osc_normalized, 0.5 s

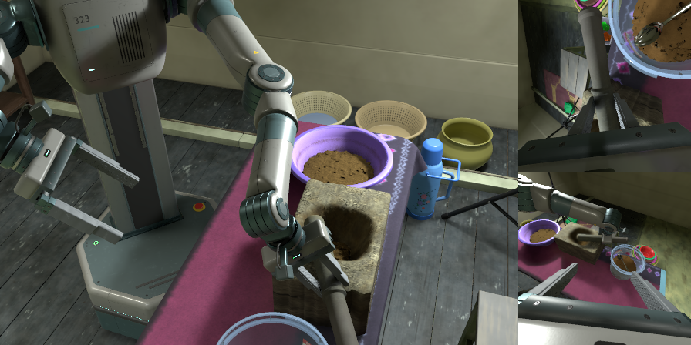R 680 -123 417, 32 66 -68, 90 -44 -1, 128. L 830 219 172, 14 48 -87, -29 -82 -50, 44. Camera 1399 -168 1036, -71 30 -64, 43 90 -5

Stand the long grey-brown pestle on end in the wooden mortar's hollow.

[-0.001, 0.001, 0.001, 0.000, 0.000, 0.000, -1.00, -0.033, -0.087, 0.462, -0.240, -0.231, -0.245, 0.48]
